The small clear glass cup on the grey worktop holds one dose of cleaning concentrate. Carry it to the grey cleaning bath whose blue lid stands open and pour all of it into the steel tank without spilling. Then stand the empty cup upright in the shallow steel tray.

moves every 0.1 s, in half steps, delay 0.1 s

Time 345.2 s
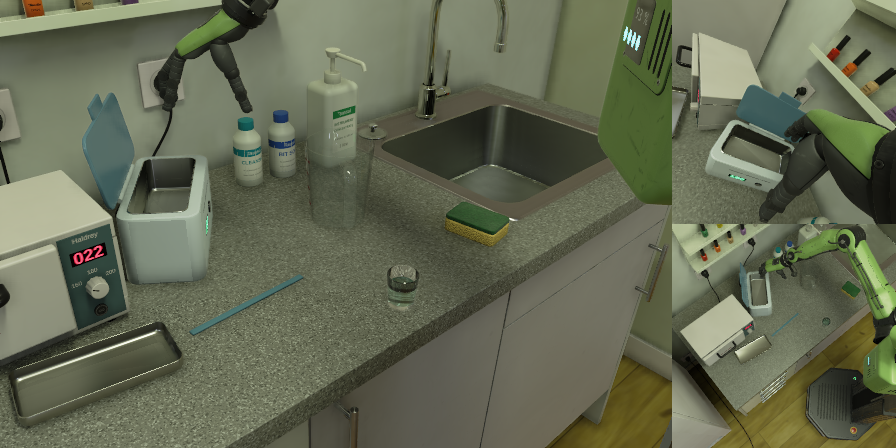C531 R455580476500600500400500508096t515488623i521606624m504606625r487607622e529481463

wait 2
Ri501500500r500489501
Ri502500500m501500500r500458494
Ri502500500m502500500r502437467
Rm502500500r503450447
Rr502478458
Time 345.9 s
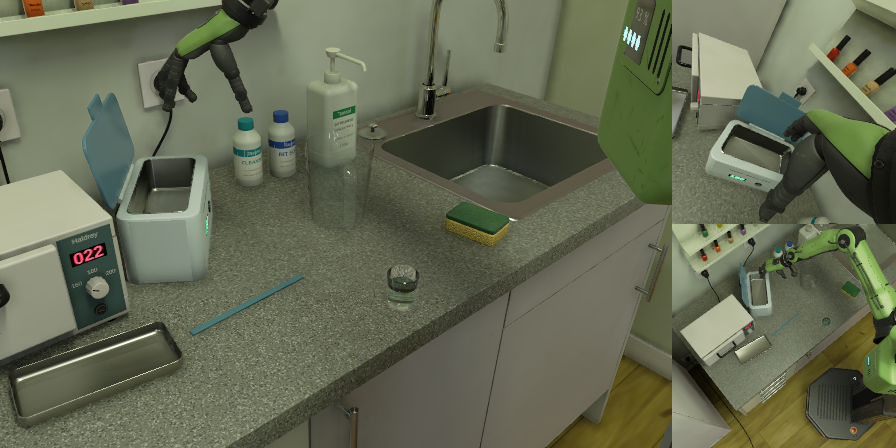C531 R455580476500600500400500508096t515488623i523605624m505606625r488550602e529481463

Rr501496480
Rr500499493
Rt500501500i501498501m500499500r500500494
R505502496498500499500t500509501i500488501m500491500r500501496
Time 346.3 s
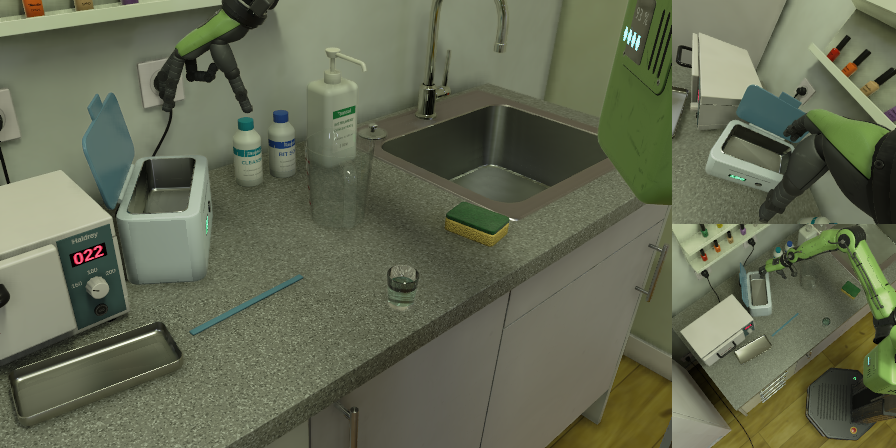C531 R455580476500600500400500508096t515488623i523606624m506606625r490539569e529481463

R512504494496500499500t500511501i500486501m500488500
R528510489488498499500t500514501i500488500m500488500
R545518483482496497500t500510500i500497499m500489500
R562528476475496497500i500496500m500495500
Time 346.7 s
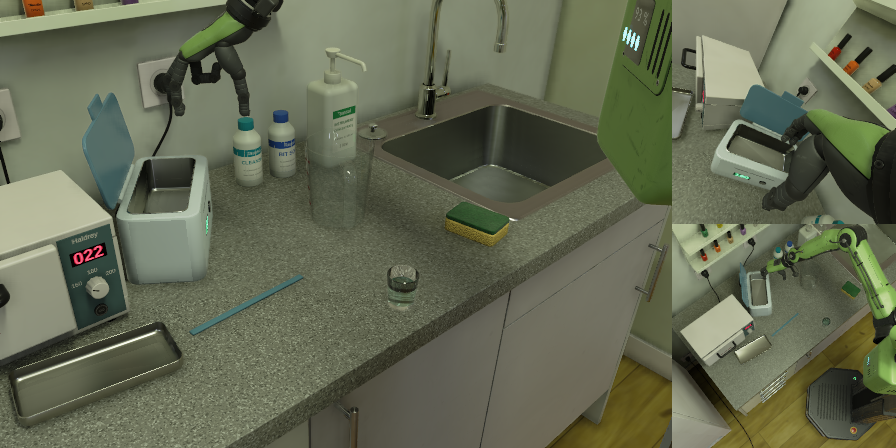C531 R459582474501600494400501506076t515501624i523591626m506593625r490540566e534483466

R573536469471494496500i500499500m501500500
R577540467468494496500t500508500i500495500m500498500r500500499
R578540465467494498500t500501500i500499500m500498500r500499500
R579540464467494498500r500500501
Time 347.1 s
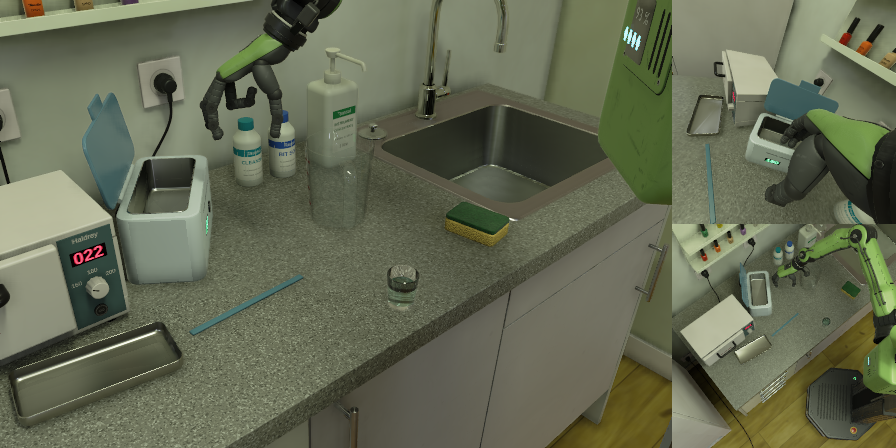C531 R476591466504595470400505501064t515509624i523587625m506589625r490540566e548492473

R580540462467494498500r500500501
R580542462467496498500
R580540462468496499500
R583540462468498499500
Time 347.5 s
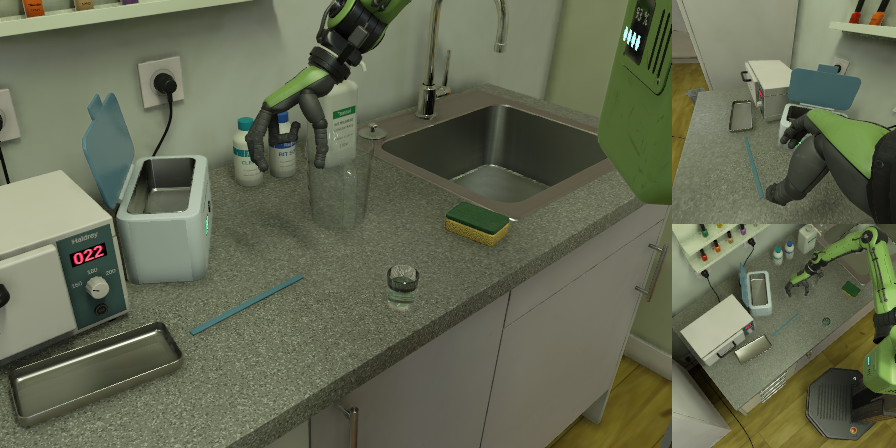C531 R491598458506587451400505497066t515507624i523588625m506588625r490540567e562504477

R586538461470498500500
R588540461473502500500
R587542462474506501500
R580542465480510500500
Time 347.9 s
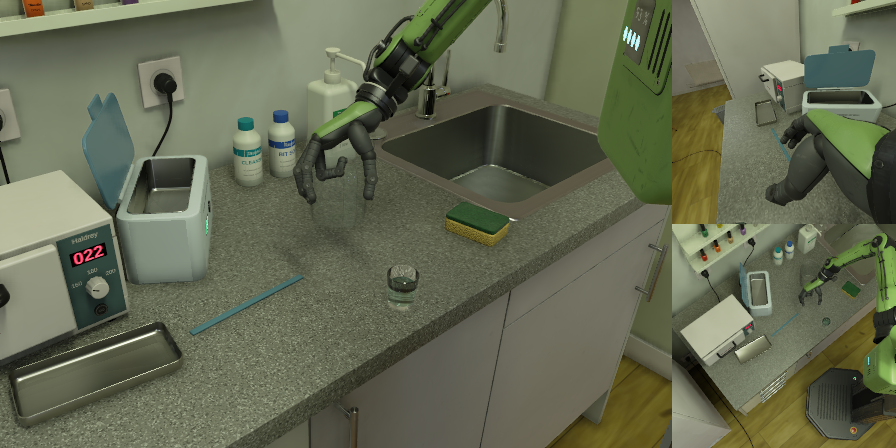C531 R511607448505573432400504497067t515506624i523588625m506588625r490540567e577516476

R567542473486514502500
R549536481493514502500
R528524489497512500500
R512512494
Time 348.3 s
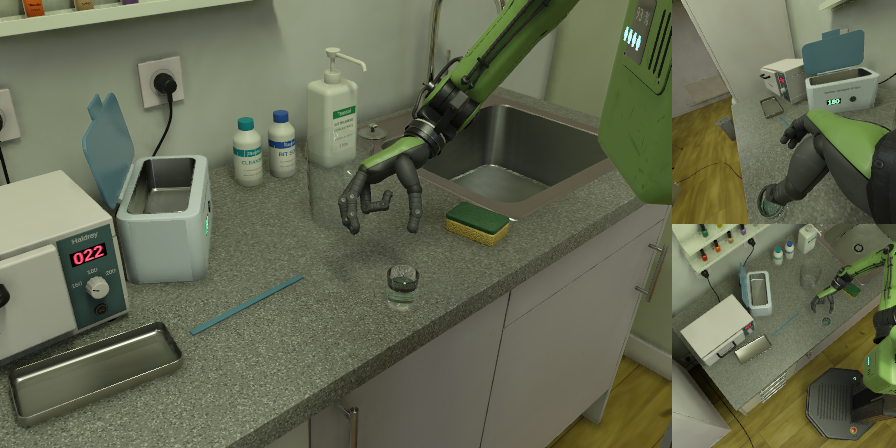C531 R522614444497568427400502506067t515506624i523588625m506588625r490540567e589524472

hold
hold
hold
R500502500500502500500
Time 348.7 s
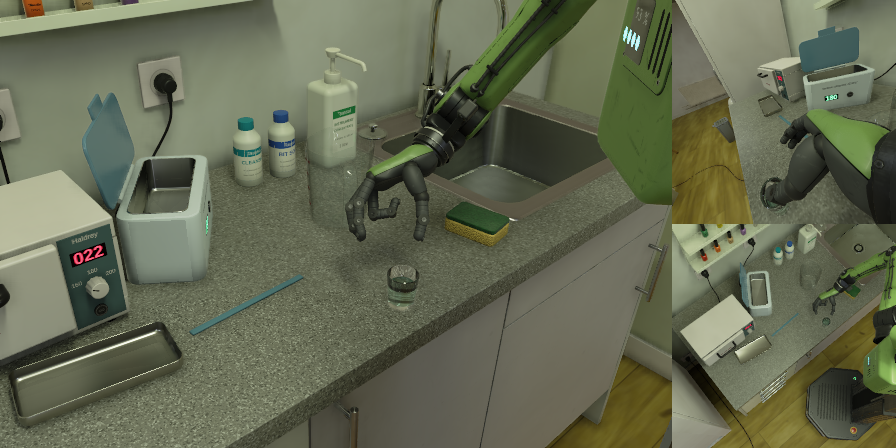C531 R522615443496568427400503507067t515506624i523588625m506588625r490540567e589525472

R504506498500504500500
R508512496500508500500
R515524493502514501500
R519534491502520501500
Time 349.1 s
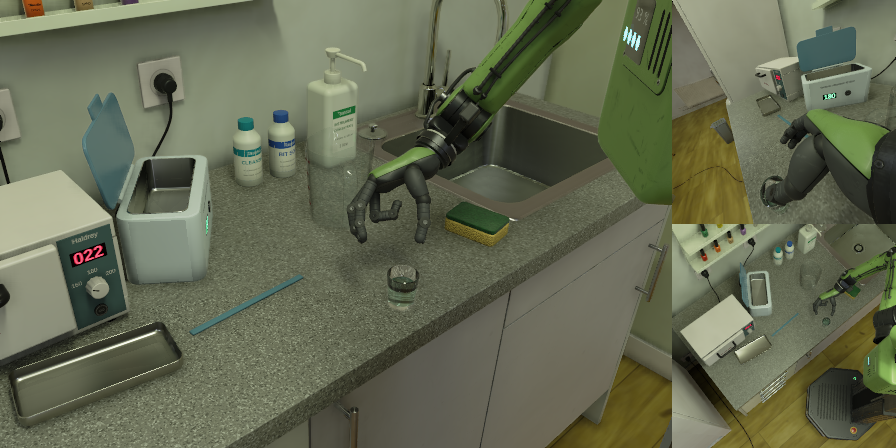C531 R524618443492569428401502513067t515506624i523588625m506588625r490540567e593527470

R521540488502524501500
R518542486503526502500
R512540484504526501500
R506536485504522501500
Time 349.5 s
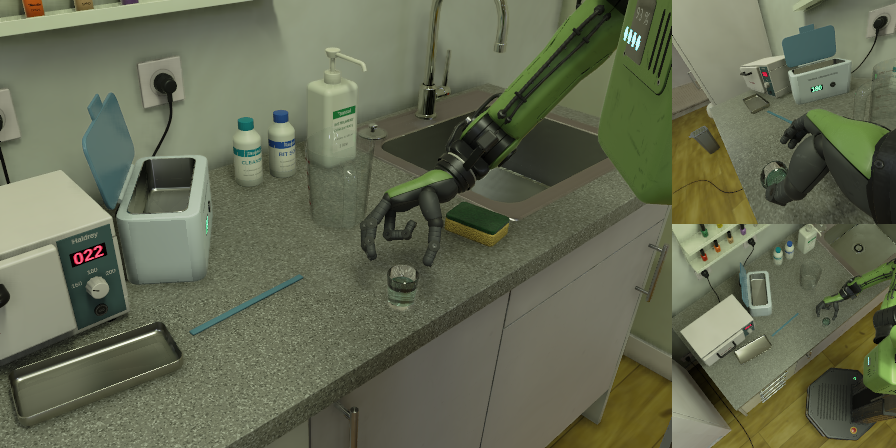C531 R527626441480569431404501529067t515506624i523588625m506588625r490540567e604537462

R504530488502518501500
R500524490502516501500
R499518492503512500500
R499512494501508498500
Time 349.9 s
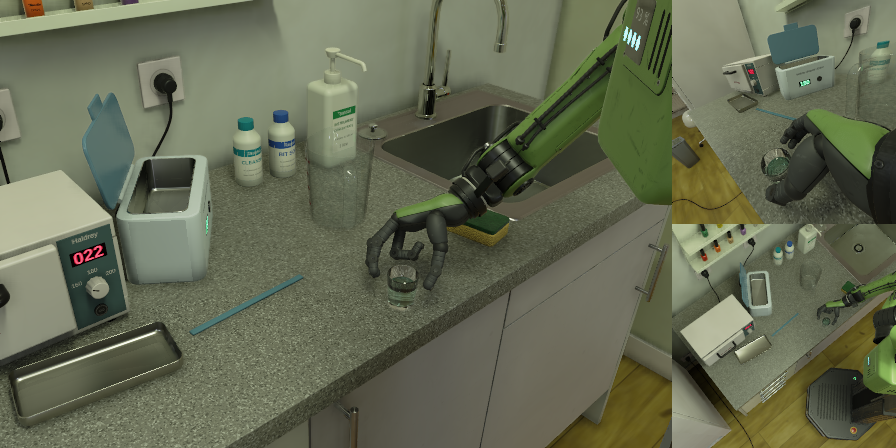C531 R527632438470571436409500542067t515506624i523588625m506588625r490540567e610544456

R500506497500504500500
R500504500500502500500
hold
R500500500t500505500i500496500m500496500
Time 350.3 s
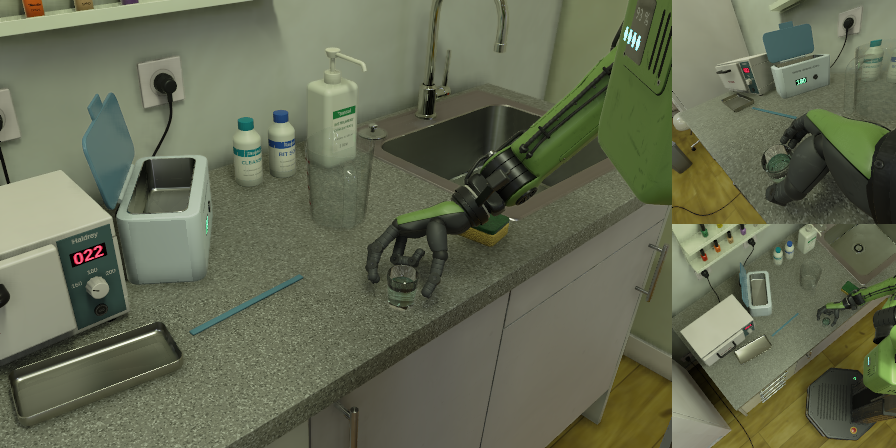C531 R527633438469571437410500544067t515506624i523588625m506588625r490540567e610545455

Rt500506500i500495500m500495500
Ri500495500m500495500
Rt500505500i500495500m500495500
Rt500504500i500495500m500495500
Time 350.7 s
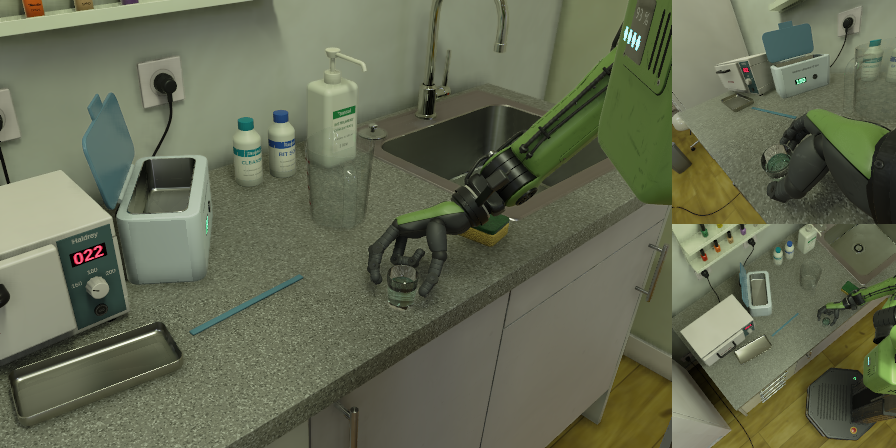C531 R527633438469571437410500544056t515512624i523582625m506583625r490540567e610545455

Rt500504500i500495500m500495500
Rt500504500i500495500m500495500
Rt500504500i500495500m500495500
Rt500504500i500495500m500495500
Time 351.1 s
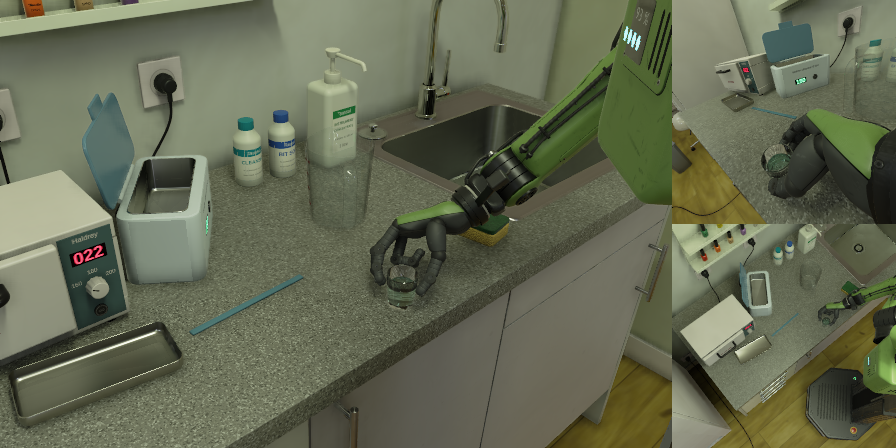C531 R527633438469571437410500544045t515517624i523576625m506577625r490540567e610545455

Rt500504500i500495500m500495500
Rt500504500i500495500m500495500
Rt500499500i501500500m500495500
Rt500503499i500498499m500499499r500500499
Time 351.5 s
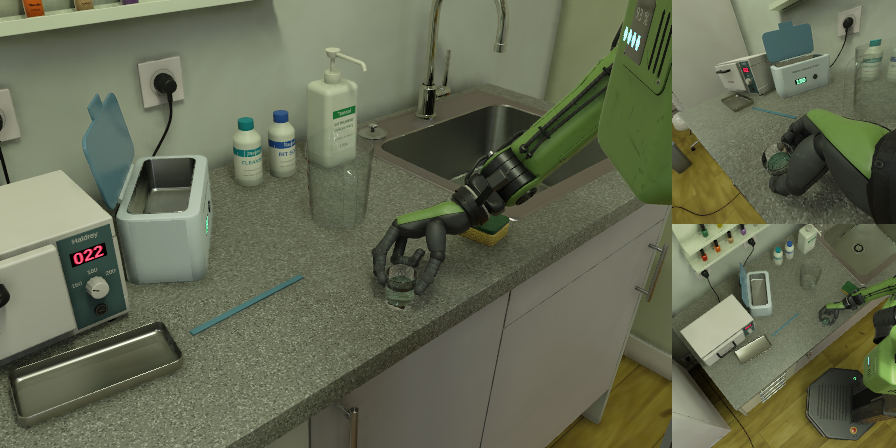C531 R527633438469571437410500544039t515518624i524572626m506571626r490540567e610545455

Rt500509499i500496499m500498499r500500497
Rt501511498i499496499
Rt501510499m500496499r500500497
Ri499495500r500500497
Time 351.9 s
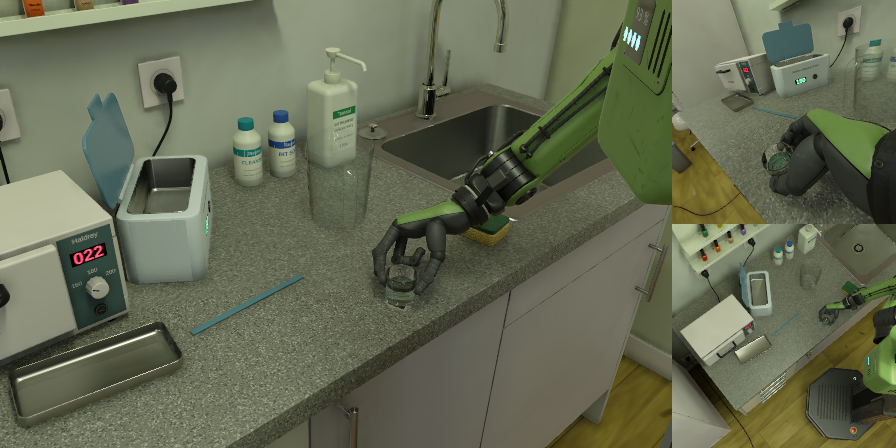C531 R527633438469571437410500544038t515519624i524572625m506572625r490540564e610545455

Ri500494499r500500497
Rr500500497
hold
R500496500500498500500i499495499r500501497
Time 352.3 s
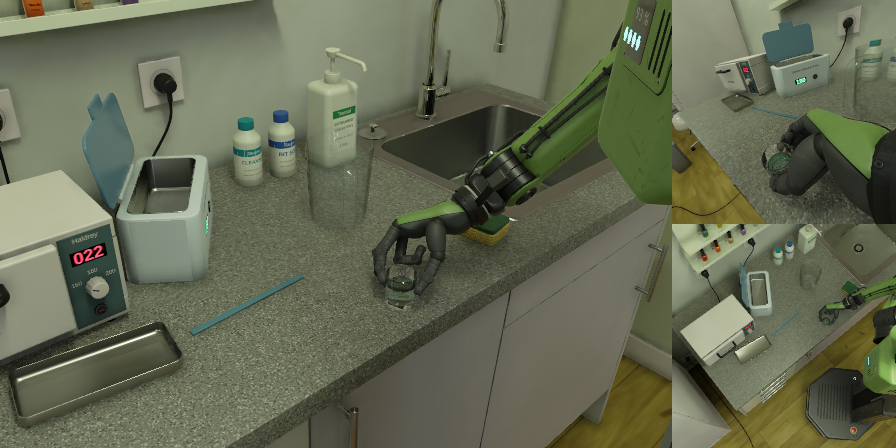C531 R527633438469571437410500544037t515519624i524572625m506571625r490540560e610545455

R500490500500494500500
R500480500500488500500
R497472500500482500500r500501498
R493468500500480500500
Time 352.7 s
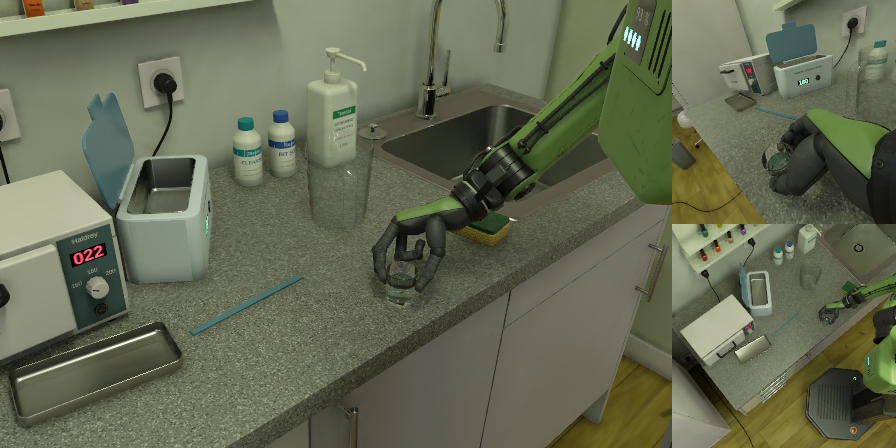C531 R527630438473571435408500539038t515519624i524572625m506571625r490541558e608540459

R484468498499482502500
R469466495499488502500r500501499
R455468494498496503500
R434472491498510503500
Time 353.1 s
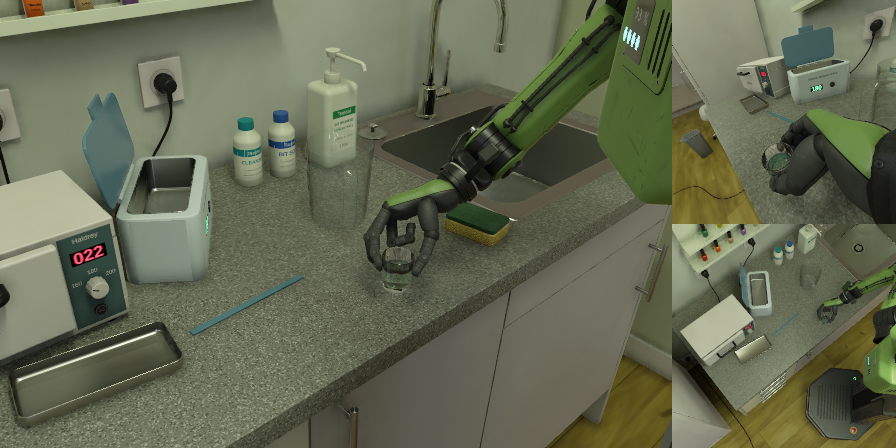C531 R523623437480570432404500528038t515519624i524572625m506571625r490542556e601535465

R418476490496522505500
R414478489498532506500
R416480490499536504500
R417478491500538503500
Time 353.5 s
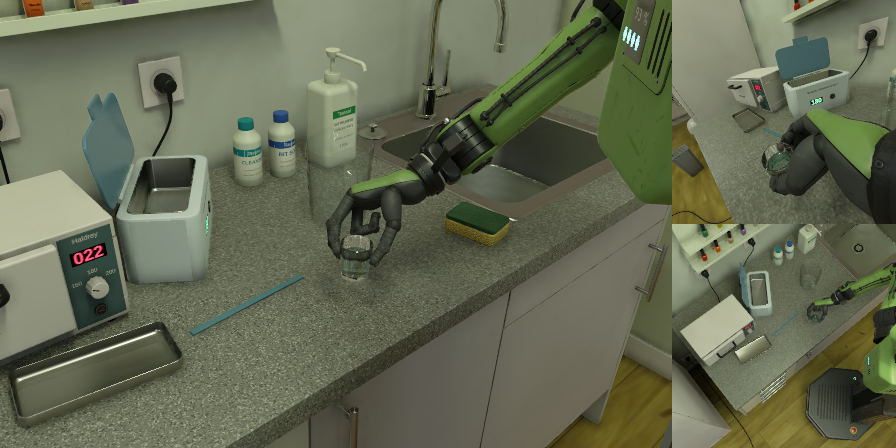C531 R506618436466568435410497544038t515519624i524572625m506571625r490543556e600543461

R420474494503538502500
R424470496503538502500
R424466501504536501500
R424460509507534500500
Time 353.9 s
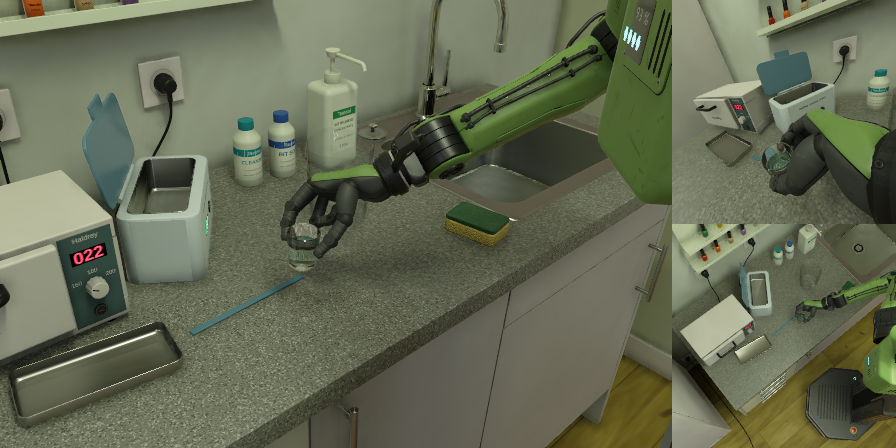C531 R486612435447569450428495569038t515519624i524572625m506571625r490543556e598555454

R421456516512532501500
R415452524514530501500
R412454532517526500500
R414462539516520499500
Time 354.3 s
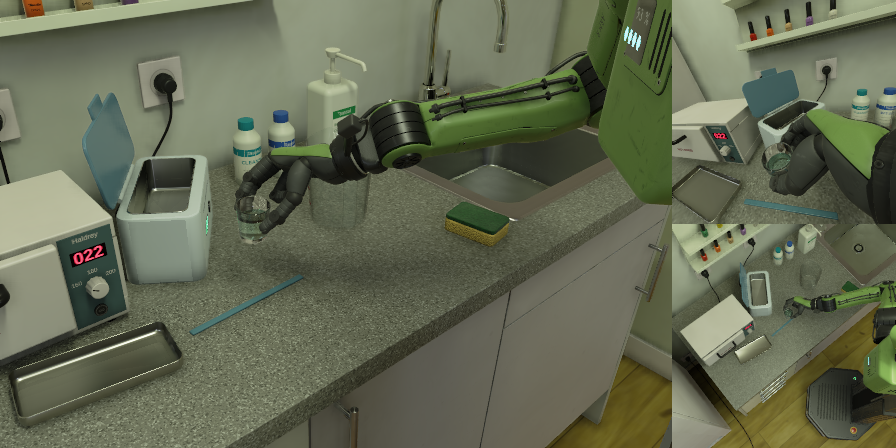C531 R471603440439572466442489581038t515519624i524572625m506571625r490543556e586568447

R416472543516516499500
R421482546515512496500
R426490550515510493500
R433498550512508491500
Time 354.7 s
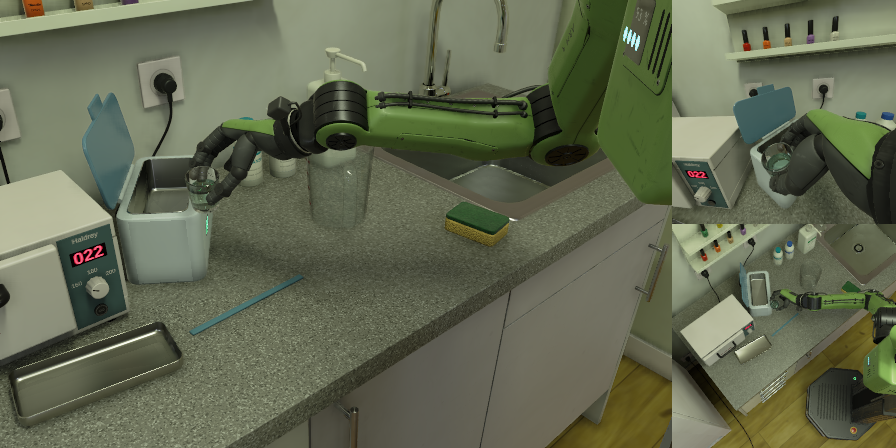C531 R454599449438576481451481585038t515519624i524572625m506571625r490543556e568575440

R440506551512506491500
R449512549510504490500
R457516548511504488500
R467522545509502487500
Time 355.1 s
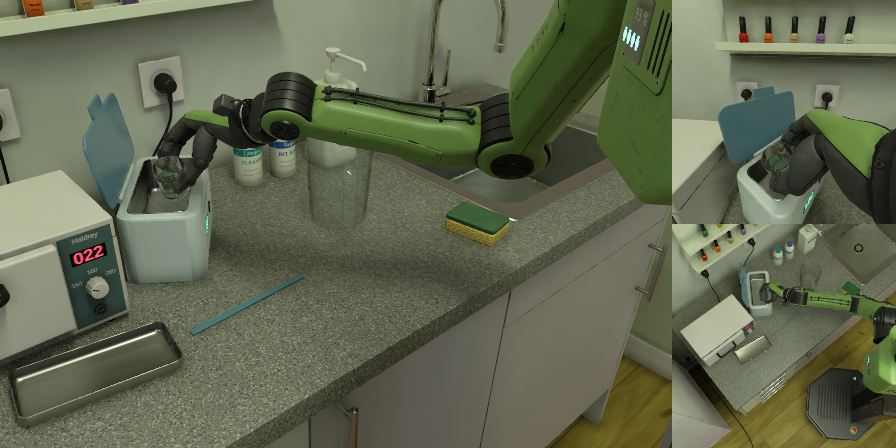C531 R442601459443582490453478585038t515519624i524572625m506571625r490543556e554576437

R478526541509500487500
R486524532508500489500
R494520525506500489500
R498514516505500494500
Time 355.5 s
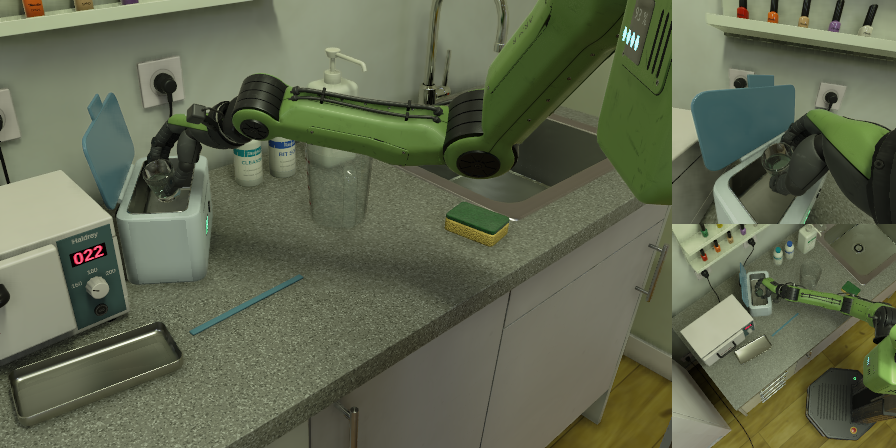C531 R438607467451587495451477584038t515519624i524572625m506571625r490543556e547575436

R500508510504500495500
hold
hold
R500498500
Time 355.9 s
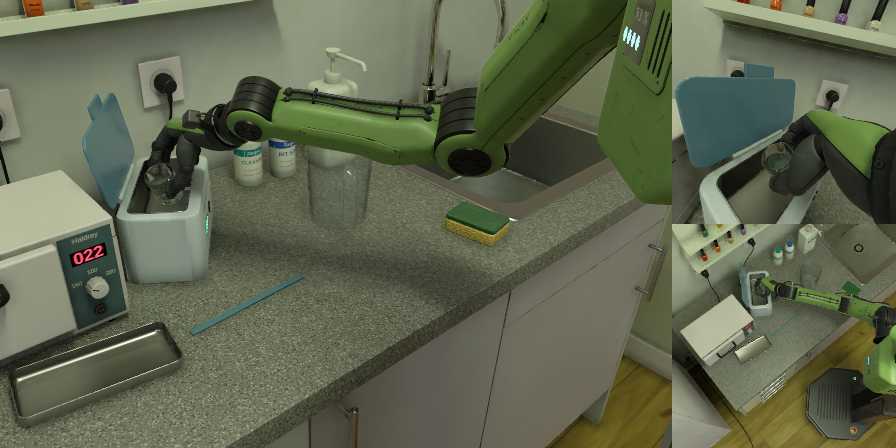C531 R437609469454588496450477583038t515519624i524572625m506571625r490543556e546574436

hold
hold
hold
hold
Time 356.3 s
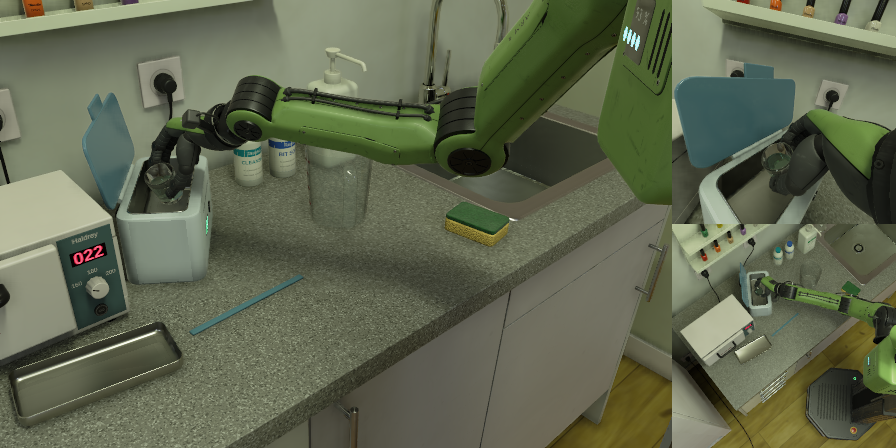C531 R437609469454588496450477583038t515519624i524572625m506571625r490543556e546574436

hold
hold
hold
R499502502502498497500
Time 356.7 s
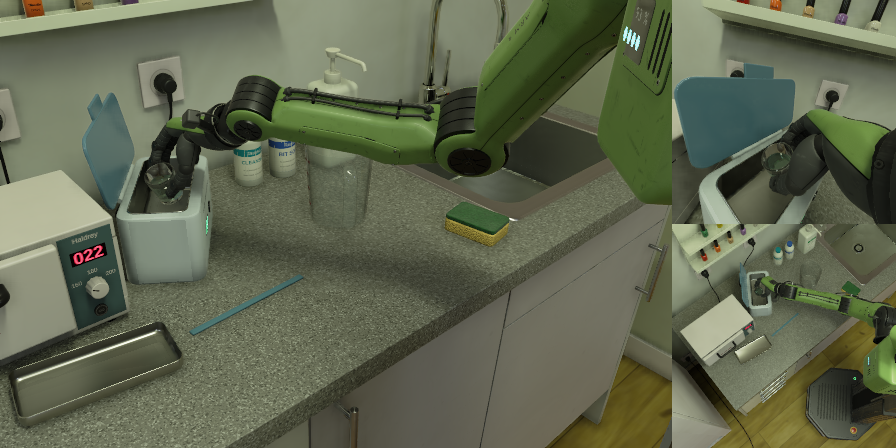C531 R437609469453588497450477583038t515519624i524572625m506571625r490543556e546574436

R498506503506496492500
R495508504511492486500
R492508507515488479500
R491508506519484474500
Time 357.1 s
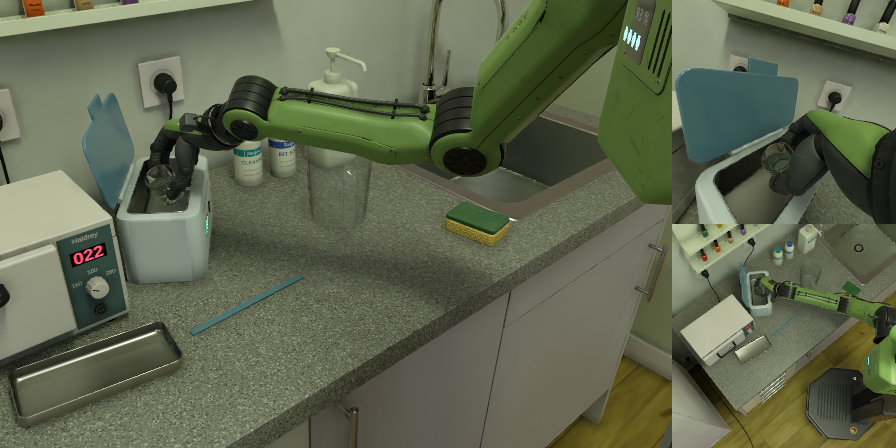C531 R437610470461592500445476580038t515519624i524572625m506571625r490543556e542574435

R491504506522480474500
R492496507524478478500
R496490509525478483500
R497486508524478491500
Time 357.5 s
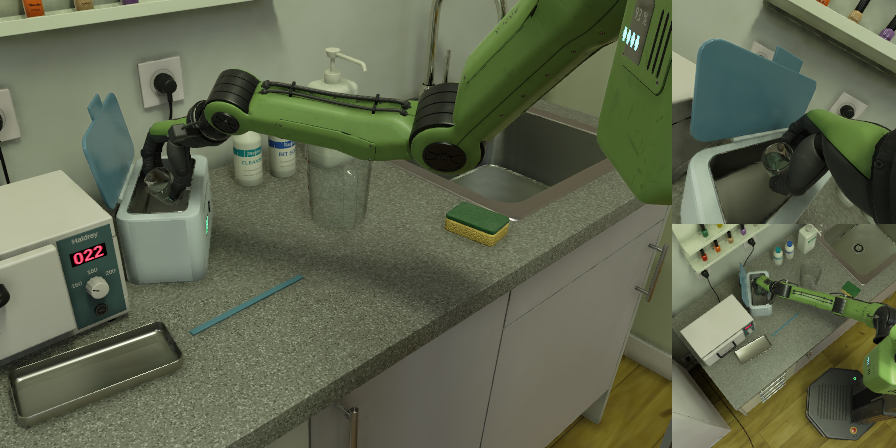C531 R436611472476597511430475567038t515519624i524572625m506571625r490543556e537572435

R501486506525476493500
R500488503525476493500
R500490500524476495500
R501490496525476496500
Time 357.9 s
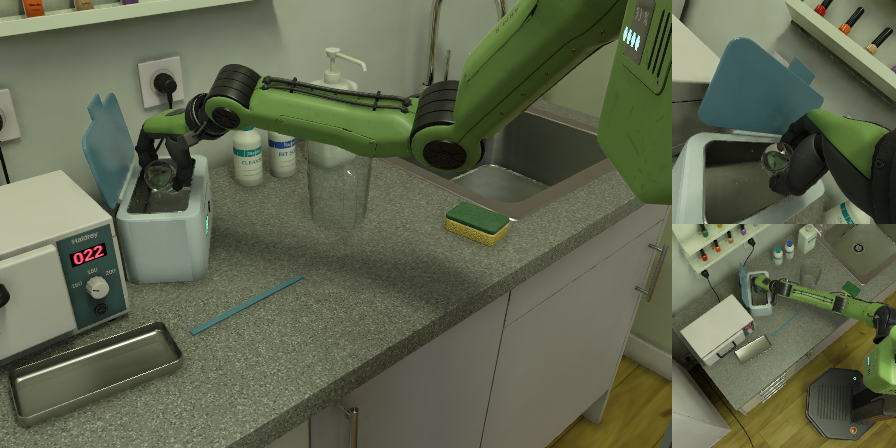C531 R436608474478594526417468546038t515519624i524572625m506571625r490543556e539572435

R504490495525476496500
R503492492524476498500i500496500
R503494490524476501500
R504496488524476501500
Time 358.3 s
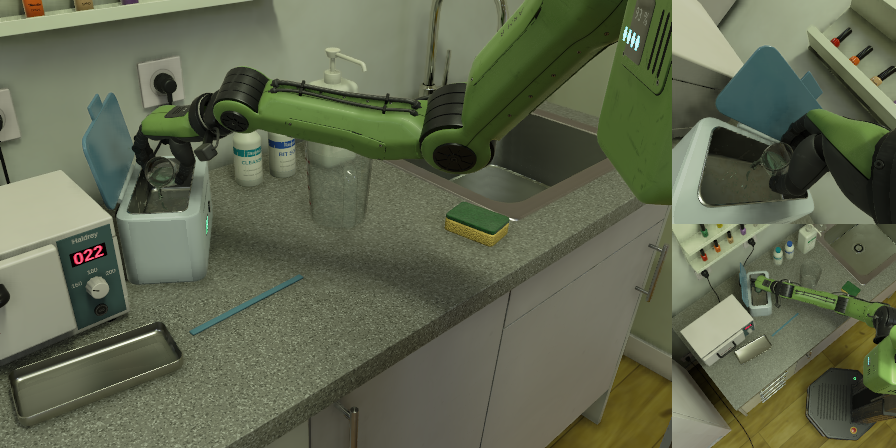C531 R436606473474589538410463524038t515519624i524572626m506571625r490543556e543574436

R502498487524476501500
R502500487526478499500
R501500486526478499500
R502502487527478497500
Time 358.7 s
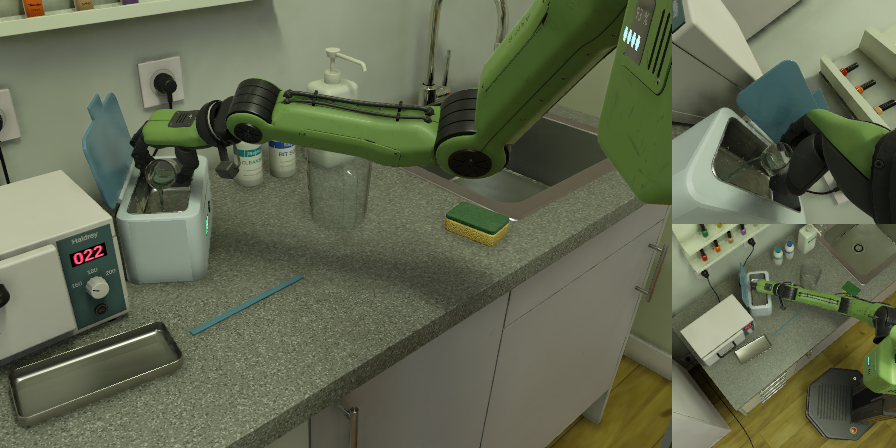C531 R436606472468582548408461504038t515519624i524572626m506571625r490543556e547575435

R502502487528480496500
R503502490527480497500
R504502491528480499500
R505502494530480497500
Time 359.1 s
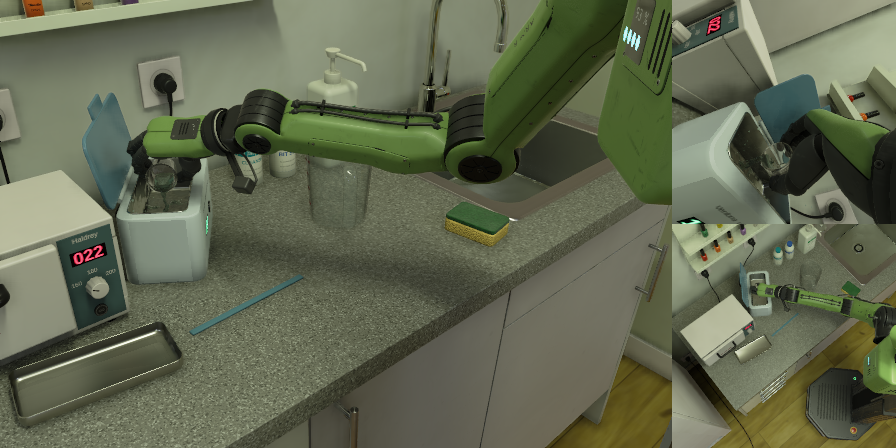C531 R436606470461572558408465483038t515519624i524572626m506571625r490543556e550577435

R505504494532480497500
R503508492535480496500
R499508492538478498500
R496508492534480500500
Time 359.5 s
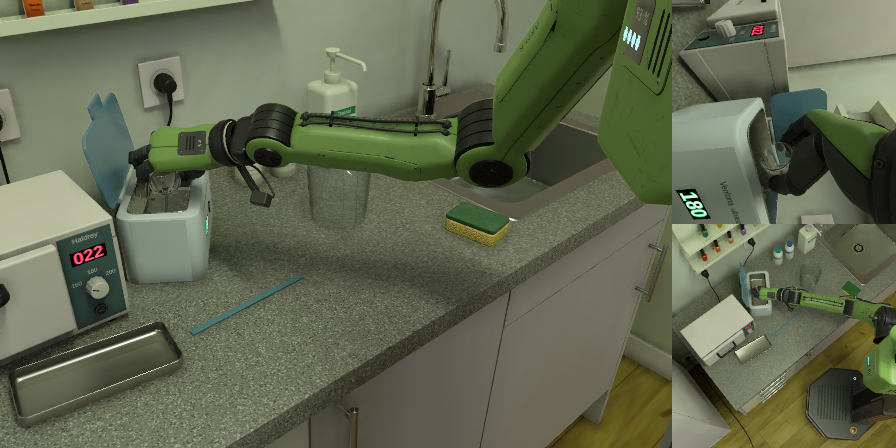C531 R437606469453557568412474461038t515519624i524572626m506571625r490543556e552578434

R498510493529484501500
R499506494522490501500
R500502497513494502500
R500500497506496502500
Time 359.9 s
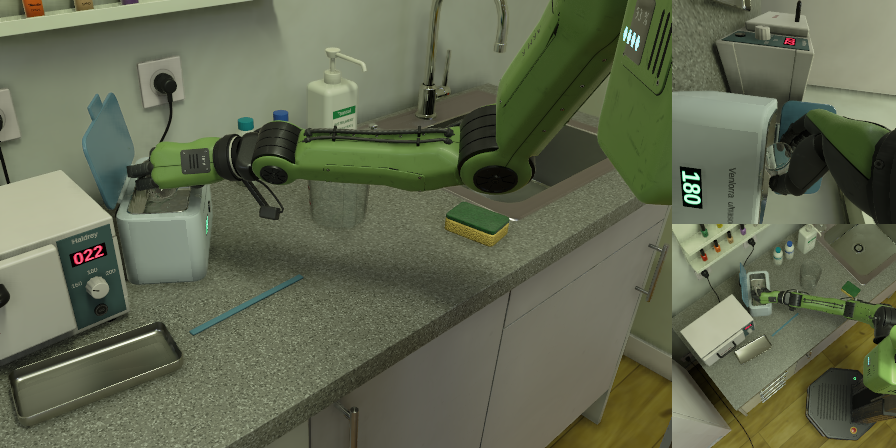C531 R436607468446542572417482448038t515519624i524572626m506571625r490543556e553579432

hold
hold
hold
R500496500493502500500
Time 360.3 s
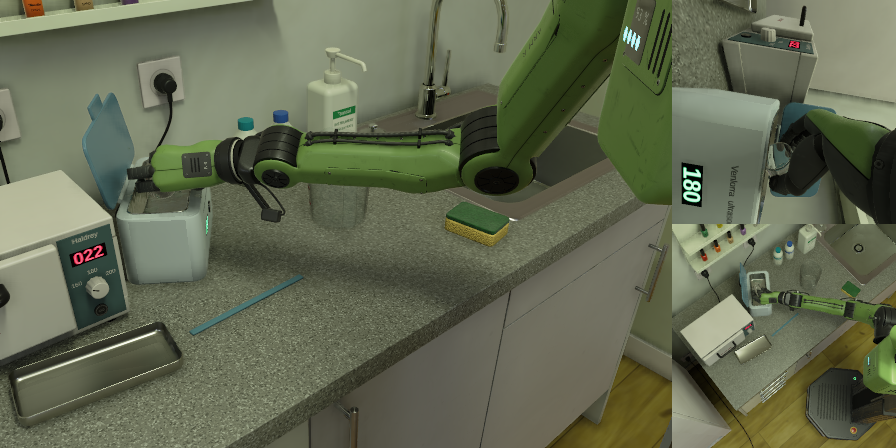C531 R436608468444541572417482447038t515519624i524572626m506571625r490543556e553579432

R501492498486506502500
R502484497473510503500
R505480494461514506500
R504476491454518508500
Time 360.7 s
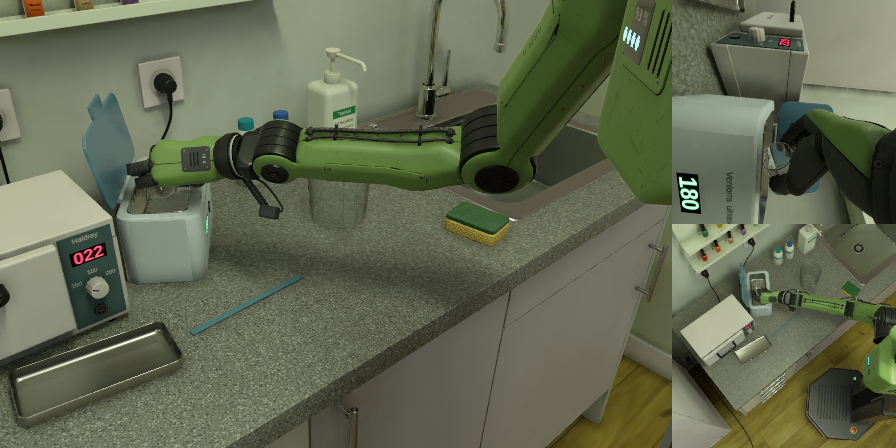C531 R436606467448550569415474454038t515519624i524572626m506571625r490543556e553578434

R507476488450520508500
R506476485448520509500
R507476480447522511500
R509476472448522509500
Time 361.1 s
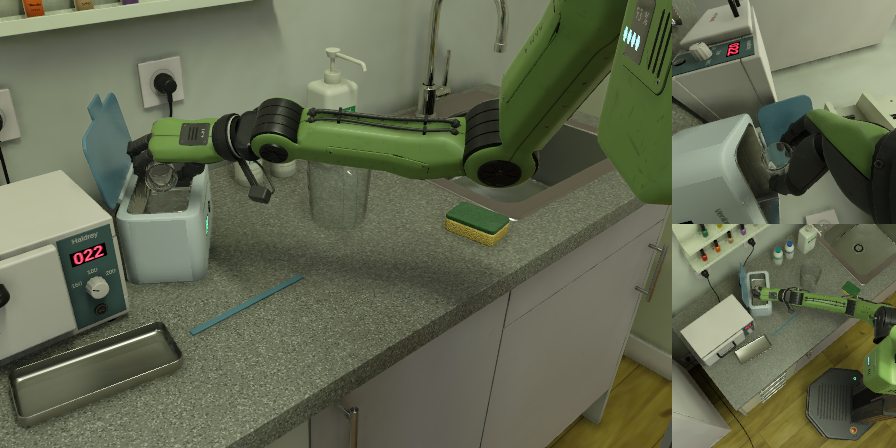C531 R438602464452570553413456480038t515519624i524572626m506571625r490543556e555577435

R510476460448522509500
R511478444447520511500
R513480432446518510500
R515488422447518508500
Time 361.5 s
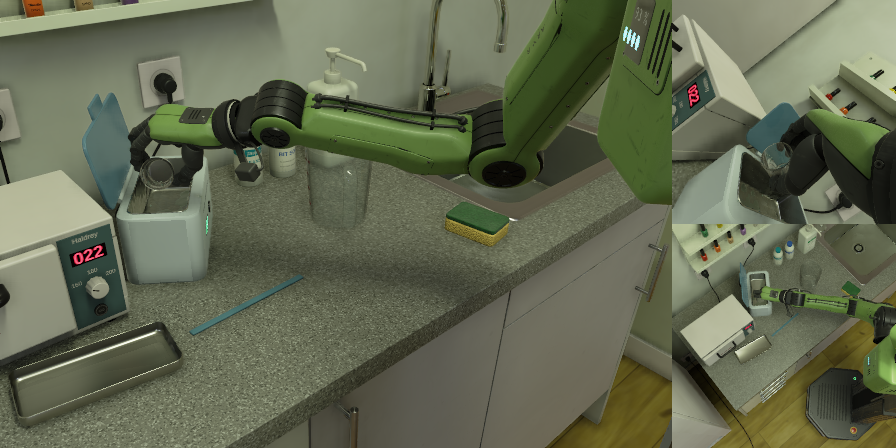C531 R440597451453584527416448516038t515519624i524572626m506571625r490543556e556579433

R517500416445516507500
R520518415445516507500
R520532415446516505500
R517546416446516502500
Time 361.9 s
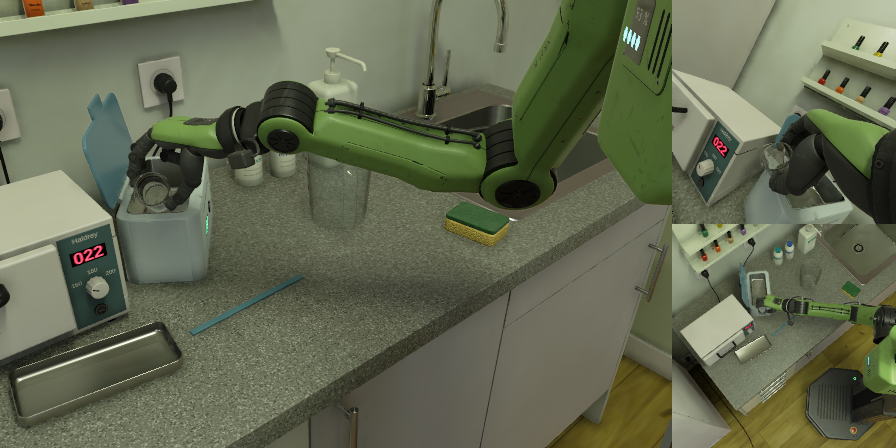C531 R444600433451587498422457545038t515519624i524572626m506571625r490543556e560584424

R513552418446516502500
R506558420446516502500
R499560424449518502500
R489560435453518500500
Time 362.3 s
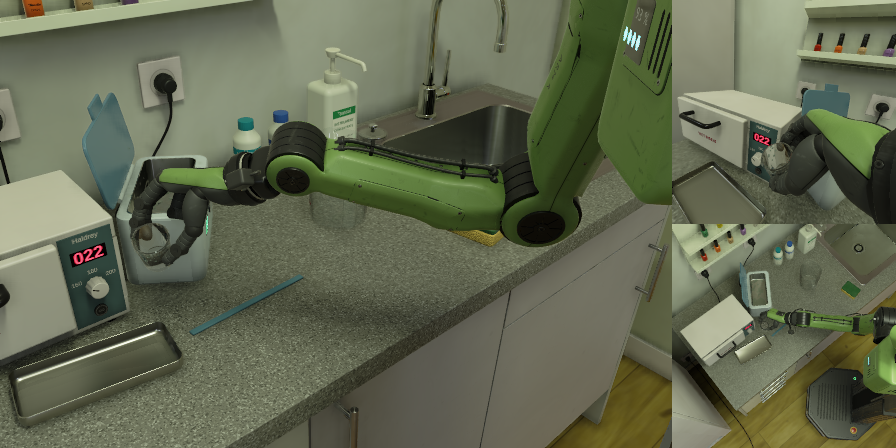C531 R446610417448581474428475565038t515519624i524572626m506571625r490543556e562588411

R483560445457518498500
R484552461466516500500
R489544477476512499500
R496542489488506499500
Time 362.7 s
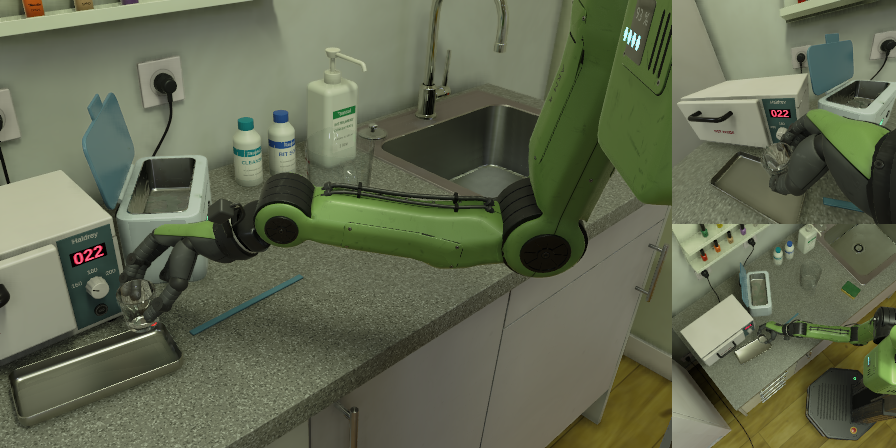C531 R443622406444572458437497578038t515519624i524572626m506571625r490543556e559589402

R500542497
R502536501
R502528501
R500518500
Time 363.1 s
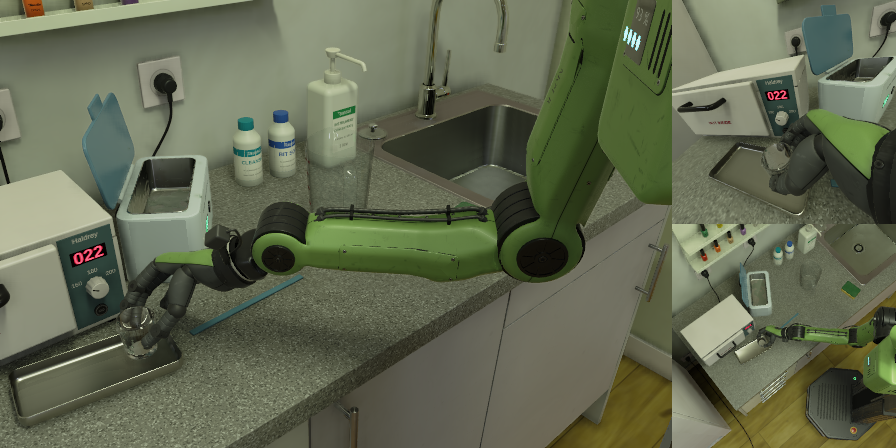C531 R442630406444571456438500579038t515519624i524572626m506571625r490543556e558589401

R500512500500500500500
R500506500
hold
hold
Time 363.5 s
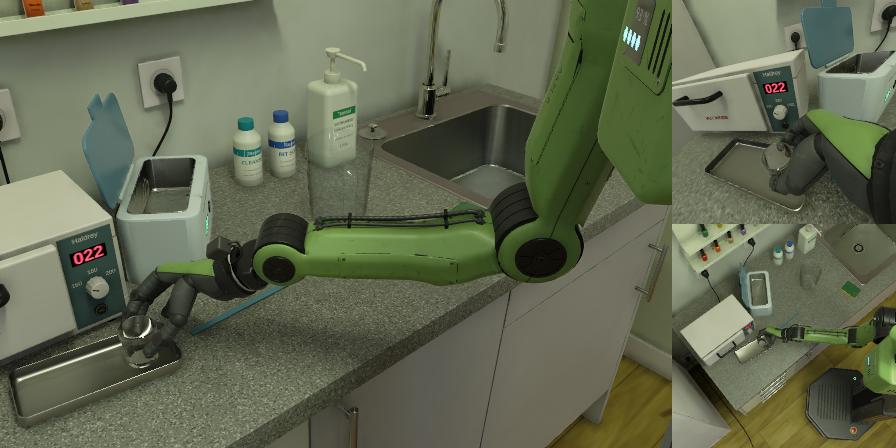C531 R442632406444570456438500578038t515519624i524572626m506571625r490543556e558589401

Rt500508499i500496499m499497499
Rt500503500i500498500m500499500
Rt500499500i500501500m500501500
Rt500498500i500502500m500502500
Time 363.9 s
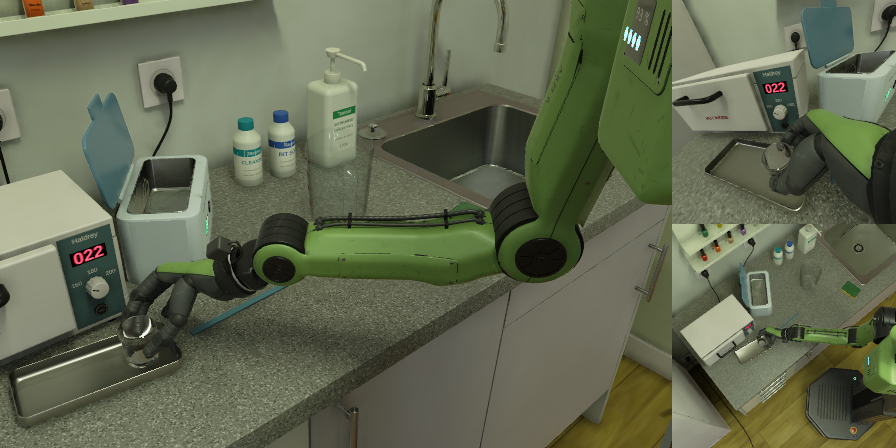C531 R442632406444571456438500578039t515519625i524572626m506572626r490543556e558589401

Rt500497500i500503500m500503500
Rt500496500i500504500m500504500
Rt500496500i500506500m500506500r500499504
Rt500498500r500497506
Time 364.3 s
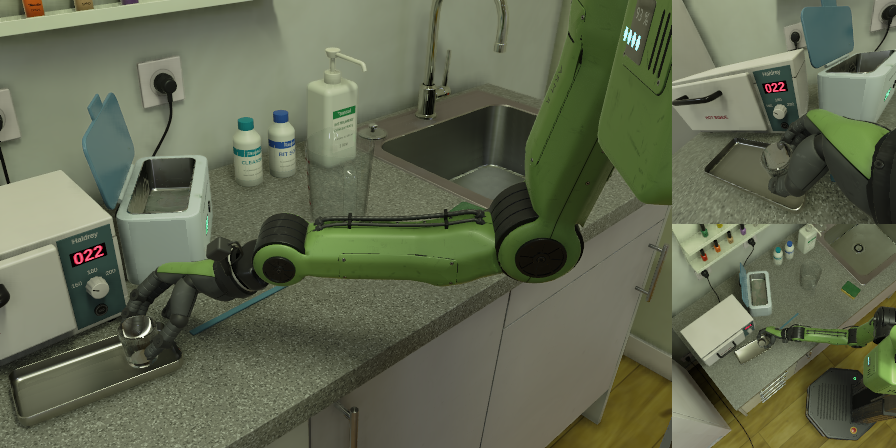C531 R442632406444571456438500578048t515514625i524577626m506577626r490542556e558589401

Rr500498508
Ri499500500
Rt500499500i499501500m500502500r500500504
R502492501t500490500i500510500m500510500
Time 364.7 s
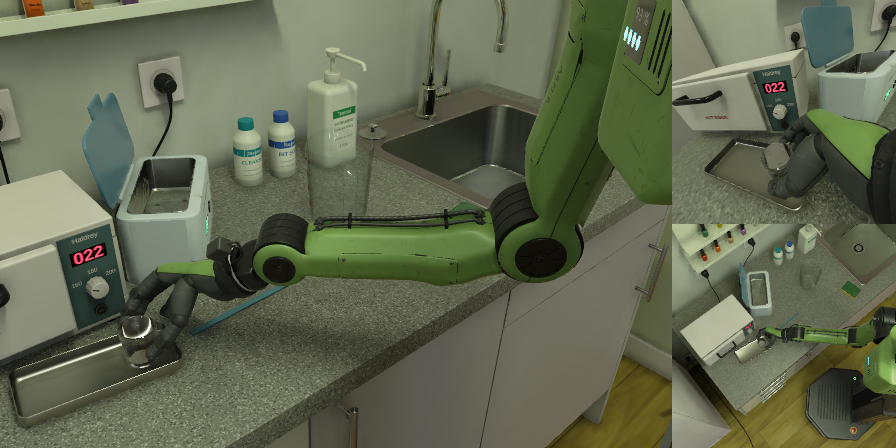C531 R442632406444571456438500578051t515514625i524580626m506579626r490540564e558589401

R505480504502500501500t500487500i500513500m500513500
R510458510r500500501
R514438515502502504500i500504499
R515426516502502504500
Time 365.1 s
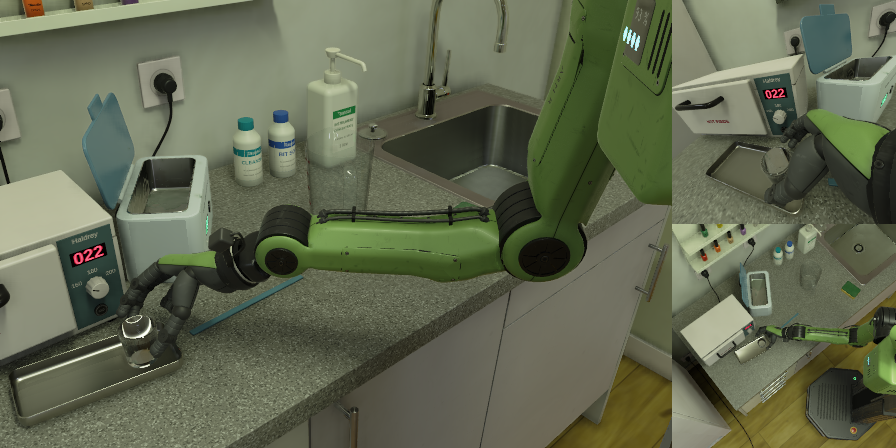C531 R444626407444571457438498579076t515502625i524592626m506592626r490540566e561589404

R517426515502502504500
R513440512502502504500
R508462506
R503482502
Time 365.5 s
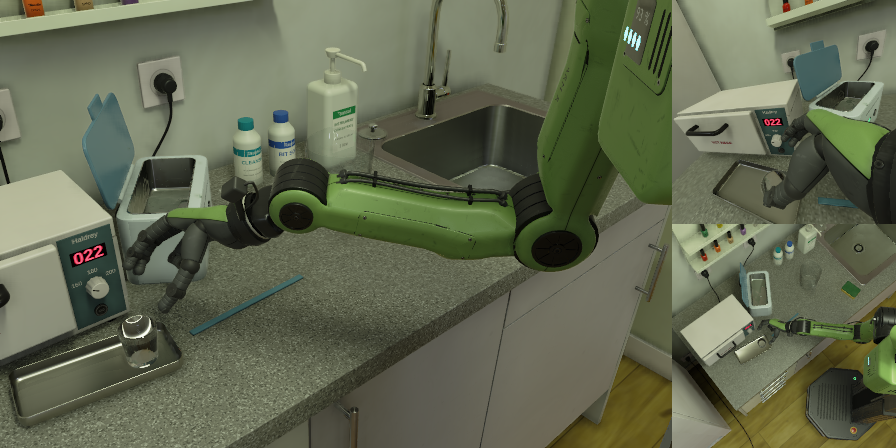C531 R447611411441569459440495580077t515500624i524592625m506592626r490540566e564589407

R502494501
hold
hold
hold
